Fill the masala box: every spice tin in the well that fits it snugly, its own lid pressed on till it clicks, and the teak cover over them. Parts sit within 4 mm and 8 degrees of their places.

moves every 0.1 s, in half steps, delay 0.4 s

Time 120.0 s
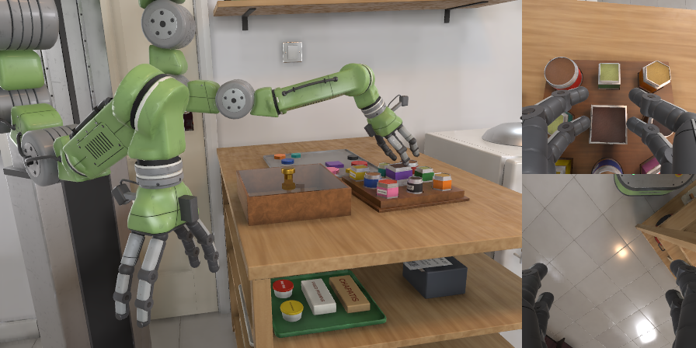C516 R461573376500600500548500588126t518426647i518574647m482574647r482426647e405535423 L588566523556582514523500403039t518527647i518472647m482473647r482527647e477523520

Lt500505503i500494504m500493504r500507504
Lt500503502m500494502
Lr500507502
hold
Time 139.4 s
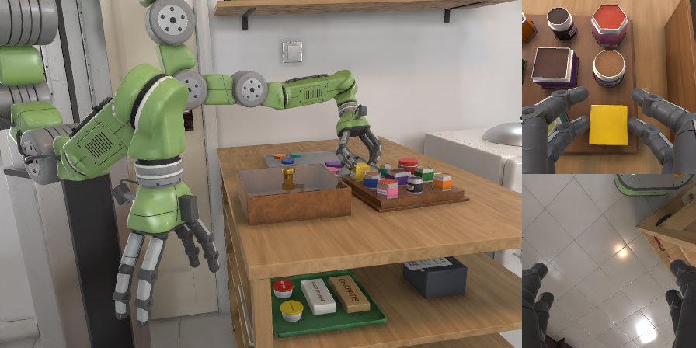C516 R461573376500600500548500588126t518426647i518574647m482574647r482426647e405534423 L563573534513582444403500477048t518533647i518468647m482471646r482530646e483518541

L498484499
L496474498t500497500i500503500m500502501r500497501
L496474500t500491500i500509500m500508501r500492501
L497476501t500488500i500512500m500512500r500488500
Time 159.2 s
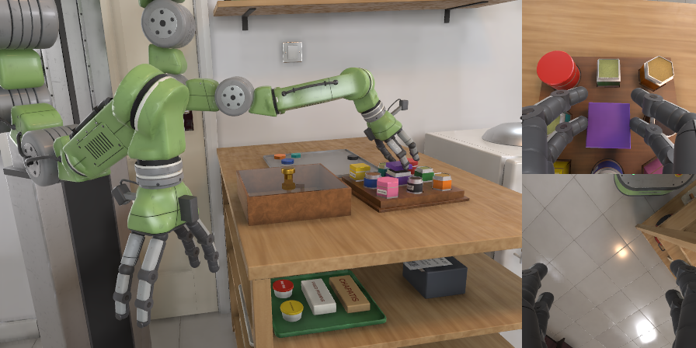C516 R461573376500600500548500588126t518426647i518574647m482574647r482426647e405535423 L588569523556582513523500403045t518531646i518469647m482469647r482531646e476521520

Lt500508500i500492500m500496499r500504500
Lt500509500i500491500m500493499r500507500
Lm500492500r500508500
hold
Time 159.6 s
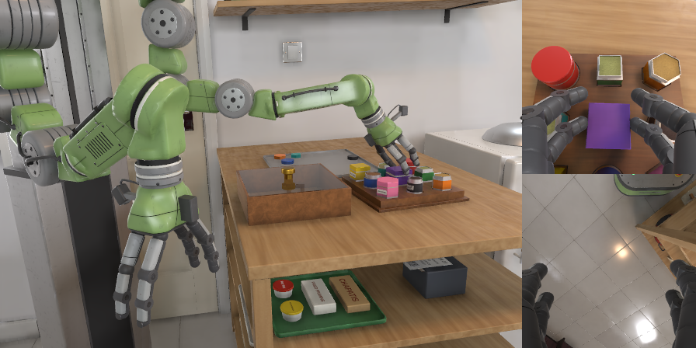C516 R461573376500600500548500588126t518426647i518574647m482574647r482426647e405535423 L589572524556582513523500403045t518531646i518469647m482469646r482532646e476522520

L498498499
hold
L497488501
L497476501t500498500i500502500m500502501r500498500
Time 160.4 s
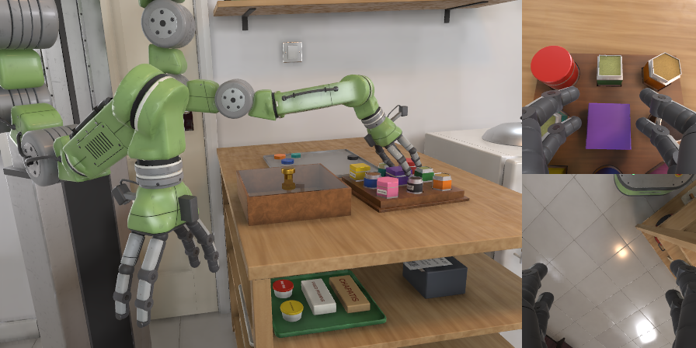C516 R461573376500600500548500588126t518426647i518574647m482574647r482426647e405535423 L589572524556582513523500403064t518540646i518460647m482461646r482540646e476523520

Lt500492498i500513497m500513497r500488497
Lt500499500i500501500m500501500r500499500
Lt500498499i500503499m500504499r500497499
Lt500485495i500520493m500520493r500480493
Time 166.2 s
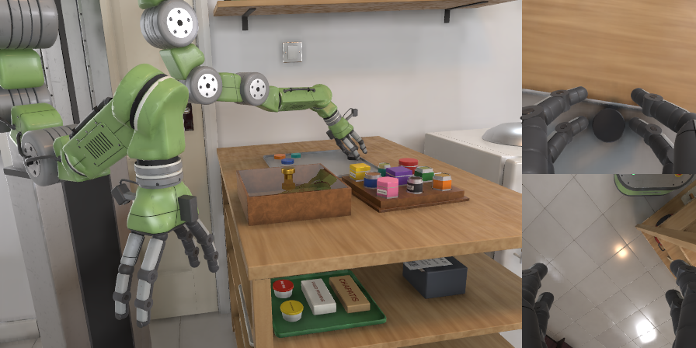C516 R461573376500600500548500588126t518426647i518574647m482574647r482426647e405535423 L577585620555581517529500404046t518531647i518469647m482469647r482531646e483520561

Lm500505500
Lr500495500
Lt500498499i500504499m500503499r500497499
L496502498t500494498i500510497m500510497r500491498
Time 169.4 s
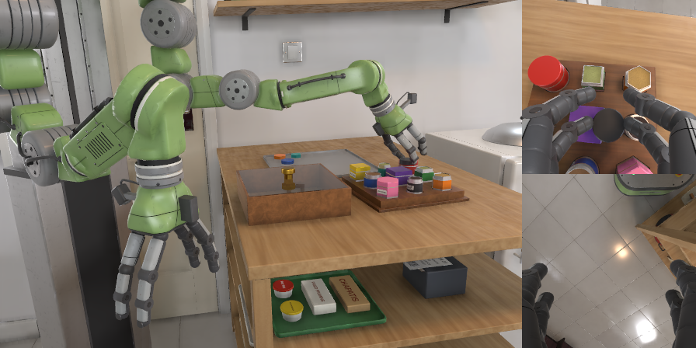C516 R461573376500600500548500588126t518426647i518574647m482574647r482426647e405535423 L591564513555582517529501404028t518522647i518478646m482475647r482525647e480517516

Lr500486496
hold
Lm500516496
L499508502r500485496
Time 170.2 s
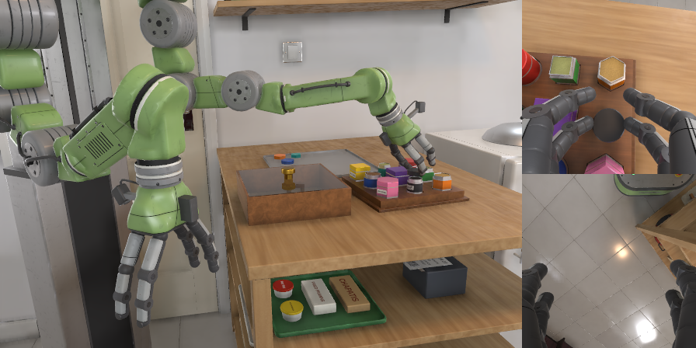C516 R461573376500600500548500588126t518426647i518574647m482574647r482426647e405535423 L593568504555582516529500404028t518522647i518478646m482475647r482525647e483517512

L496506500500524500500r500483495
L496504498500532500500m500518494
L498504499500534500500
L500500500500534500500r500482495
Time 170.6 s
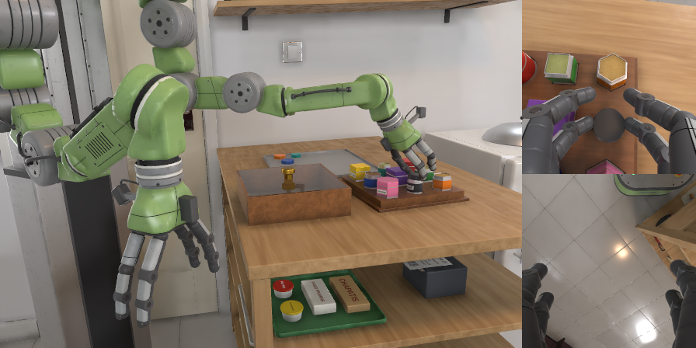C516 R461573376500600500548500588126t518426647i518574647m482574647r482426647e405535423 L593571505556582516527500404028t518522647i518478646m482476647r482525647e483518512

L498500499500534500500
L496500498500534500500m500518494
L498500499498530499500t500502500i500497500m500517494r500483495
L498502499500514500500m500516494
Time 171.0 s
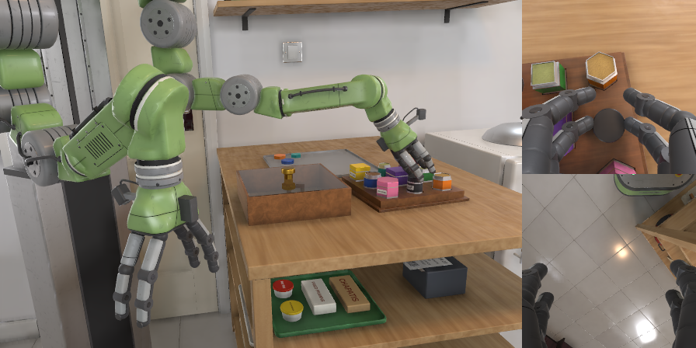C516 R461573376500600500548500588126t518426647i518574647m482574647r482426647e405535423 L593572504557582505508500400028t518522647i518478646m482476647r482525647e481520515

L497502501500496500500t500502500r500483494
Lt500507500i500493500m500509496r500489495
L496502503500496500500t500510500i500490500m500504497r500494496
L496502503i500492500m500503497r500496497
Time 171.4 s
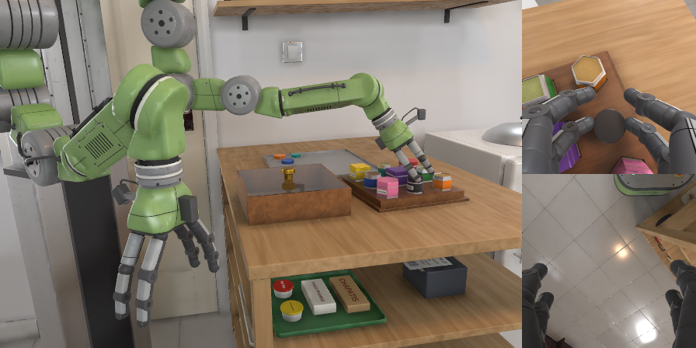C516 R461573376500600500548500588126t518426647i518574647m482574647r482426647e405535423 L594572503557582490483500402031t518523647i518477646m482477646r482525647e481520518

Lm500501498r500497498
Lm500500499r500498499
Lm500499500r500500499
L496488503m500497501r500501500
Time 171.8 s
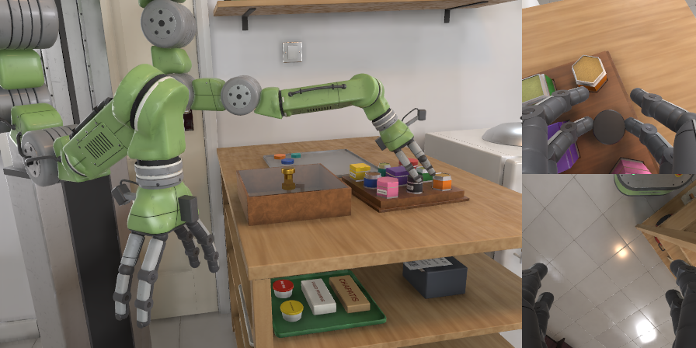C516 R461573376500600500548500588126t518426647i518574647m482574647r482426647e405535423 L594572503557582492485500401043t518530647i518471646m482475646r482525646e481520518

L497476501t500498500i500502500m500499501r500500501
L497470501t500492500i500507500m500497502r500502502
L497474501t500488500i500512500
L498484499t500488500i500512500m500498501r500502501
Lt500489500i500512500r500501500
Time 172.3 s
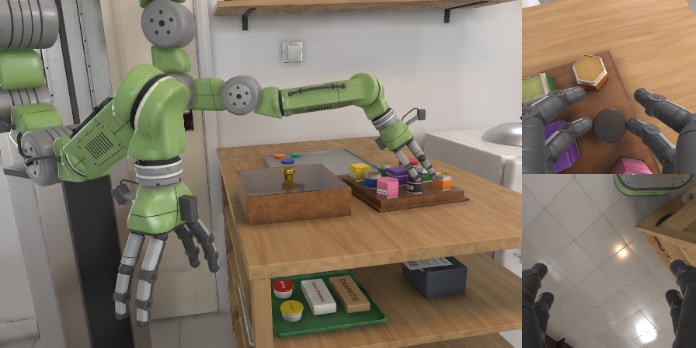C516 R461573376500600500548500588126t518426647i518574647m482574647r482426647e405535423 L593572504557582492486500401052t518534647i518467646m482473645r482528645e481520518

Lt500493497i500510497m500513497r500486497
Lt500499500i500501500m500501500r500498500
Lt500498501i500502501m500505501r500495501
Lm500506501r500498501
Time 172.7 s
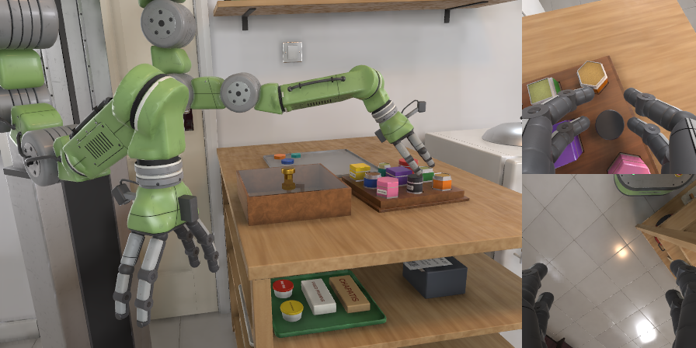C516 R461573376500600500548500588126t518426647i518574647m482574647r482426647e405535423 L593568504557582492486500401027t518521647i518478646m482470646r482530647e481519518

Lm500510500r500496500
Li500501500m500505500r500495500
Lm500504500r500495500
Lr500495500
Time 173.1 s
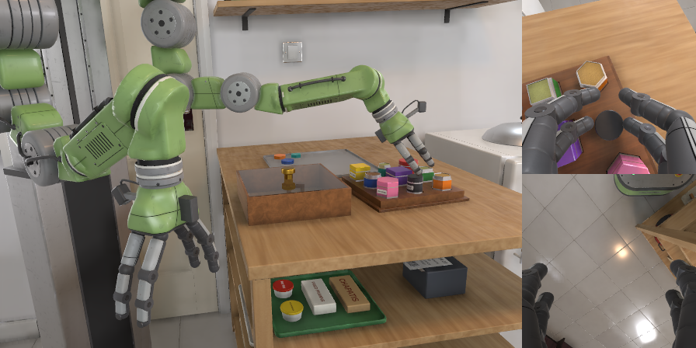C516 R461573376500600500548500588126t518426647i518574647m482574647r482426647e405535423 L593568503557582492486500401019t518517646i518483646m482475646r482524646e481519517

L497500501
hold
L497506501
L496516500
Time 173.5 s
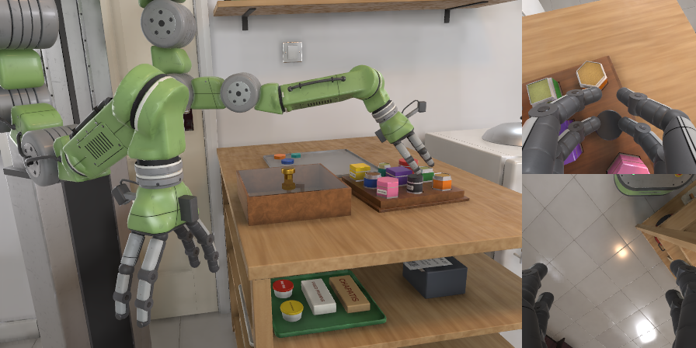C516 R461573376500600500548500588126t518426647i518574647m482574647r482426647e405535423 L593568503557582492486500401015t518515647i518484647m482483646r482518647e481519517

L494522499
L494526499
L496534500
L496544500
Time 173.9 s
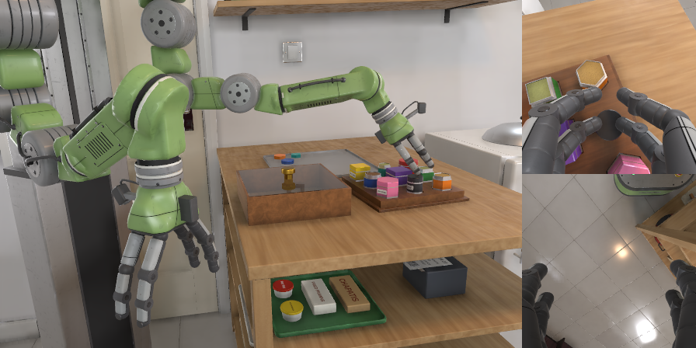C516 R461573376500600500548500588126t518426647i518574647m482574647r482426647e405535423 L593569503557582492486500401015t518515647i518484647m482485646r482516646e481519518

L495546502m500501501
Lr500501502
hold
hold
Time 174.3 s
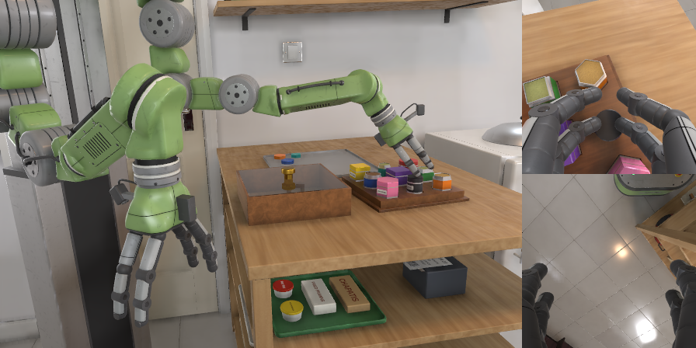C516 R461573376500600500548500588126t518426647i518574647m482574647r482426647e405535423 L593569503559580492486500401015t518515647i518484647m482484646r482515646e480520517

L495520502m500502502
L495500502t500503500i500497500m500499502r500504502
L497488501t500509500i500492500m500492502r500512502
L496478503t500514500i500487500m500484501r500519501
L485470517t500516500i500483500m500480500r500521500
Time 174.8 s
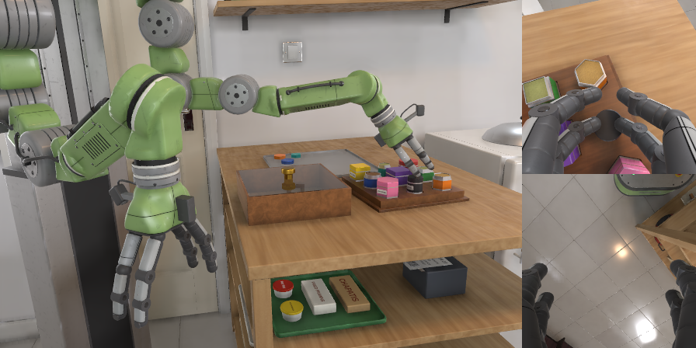C516 R461573376500600500548500588126t518426647i518574647m482574647r482426647e405535423 L593570503559580492486500401015t518515647i518484647m482483646r482515646e480520517

L469472536500498500500m500487499r500512499
L452482561500494500500r500504499
L444490579500492500500m500499499e448518524
L439496588500494500500
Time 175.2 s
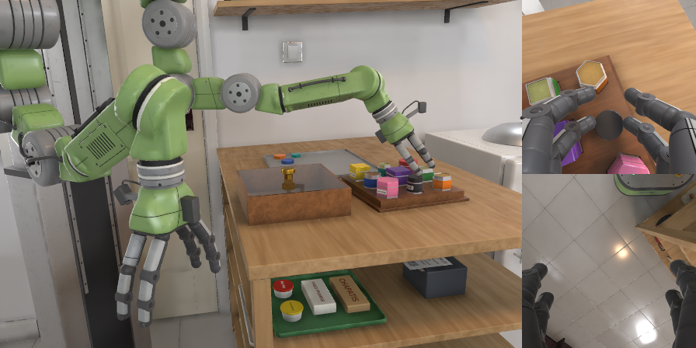C516 R462573376499600500548500588126t518426647i518574647m482574647r482426647e405535423 L593568503557582492486500401030t518524647i518478647m482477648r482524648e480519517

L438498590500494500500
L436498591500492500500
L435500593502492501500
L433500592502492501500
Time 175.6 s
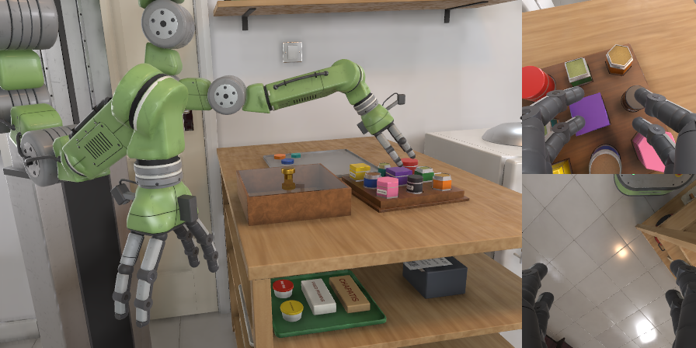C516 R461573376500600500548500588126t518426647i518574647m482574647r482426647e405535423 L584564515557582494490500401053t518534647i518465647m482465647r482536647e471520521

L435500593499492502500
L435500593499494502500
L435500593502494501500
L436500591502492501500
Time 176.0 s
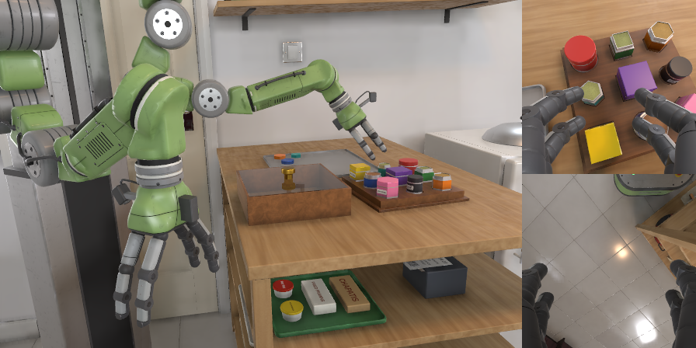C516 R461573376500600500548500588126t518426647i518574647m482574647r482426647e405535423 L571563535558581497494500400054t518535647i518465647m482465647r482535647e459522526

L436500591500492500500
L436500591500492500500
L436500591502492501500
L436500591502492501500
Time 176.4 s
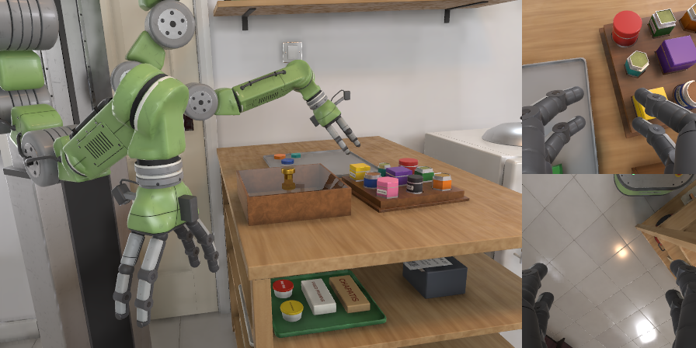C516 R461573376500600500548500588126t518426647i518574647m482574647r482426647e405535423 L556564557558582500500500400054t518535647i518465647m482465647r482535647e450524527

L436500591501492503500
L436504591499492502500
L436510591500492500500
L436522589502492501500
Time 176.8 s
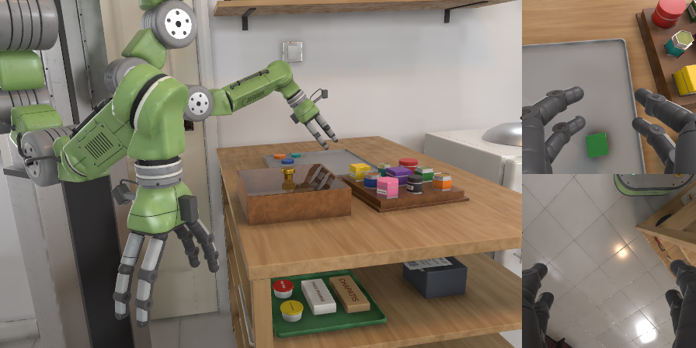C516 R461573376500600500548500588126t518426647i518574647m482574647r482426647e405535423 L542564577558581503506500400054t518535647i518465647m482465647r482535647e446525528

L439534584502494501500
L445548576500494500500
L452556566500494500500
L466550548
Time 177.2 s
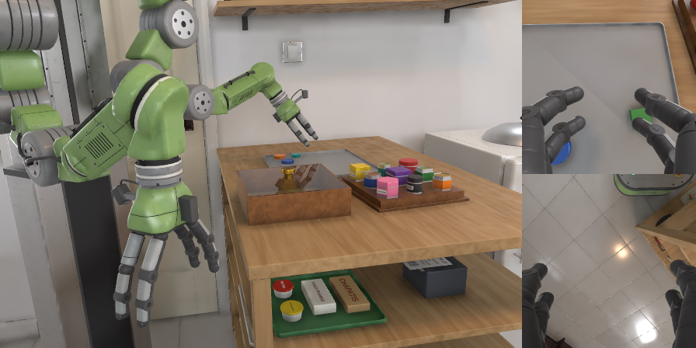C516 R461573376500600500548500588126t518426647i518574647m482574647r482426647e405535423 L529565596558582506511500401054t518535647i518465647m482465647r482535647e445525532

L477538529502496501500
L488520512
hold
L498498499
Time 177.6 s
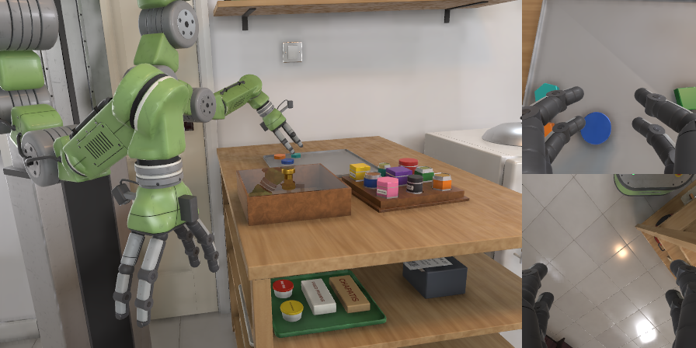C516 R461573376500600500548500588126t518426647i518574647m482574647r482426647e405535423 L518576612557582508514499401054t518535647i518465647m482465647r482535647e446528538

hold
L500500500
L500512500
L500526500
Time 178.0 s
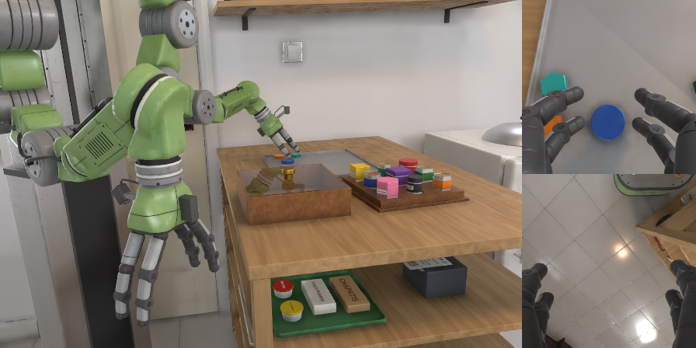C516 R461573376500600500548500588126t518426647i518574647m482574647r482426647e405535423 L516580614557582509516500401054t518535647i518465647m482465647r482535647e446529540

L500528500
L500522500
L498512499
hold
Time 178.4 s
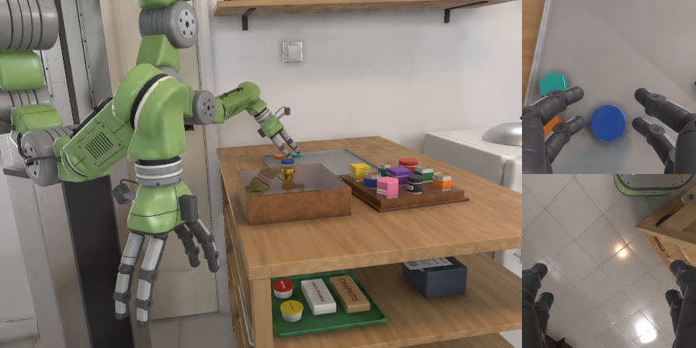C516 R461573376500600500548500588126t518426647i518574647m482574647r482426647e405535423 L516581614557582509516500401054t518535647i518465647m482465647r482535647e446530540

hold
Lt500496500i500503500m500503500r500497500
Lt500494500i500505500m500505500r500495500
Lt500494500i500505500
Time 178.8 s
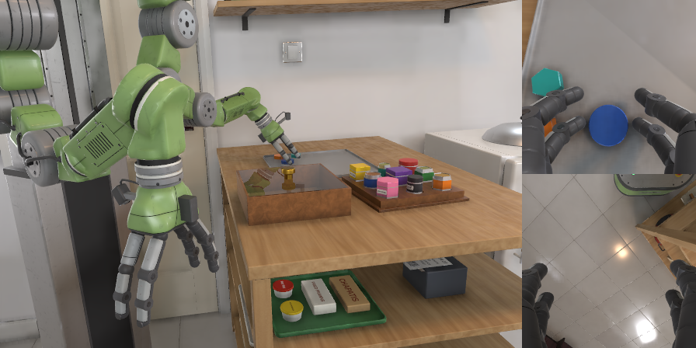C516 R461573376500600500548500588126t518426647i518574647m482574647r482426647e405535423 L517585614557582509516500401054t518535647i518465647m482465647r482535647e446531540

Lt500495500i500505500m500505500r500495500
Li500505500m500505500r500495500
Lm500505500r500495500
L498500499r500495500
L498480499r500494500
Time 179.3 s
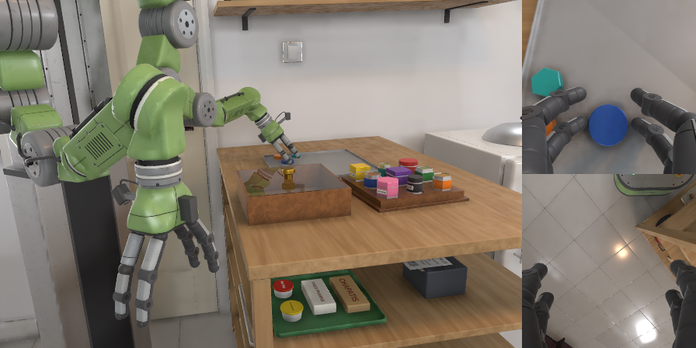C516 R461573376500600500548500588126t518426647i518574647m482574647r482426647e405535423 L517585614557582509516500401045t518529647i518469647m482468647r482533647e446531540

L500452500m500504500r500493500
L504418497t500500499m500505499r500493499e502488501
Re500500500 L509402486e504496500
L528410465m500507499r500493499
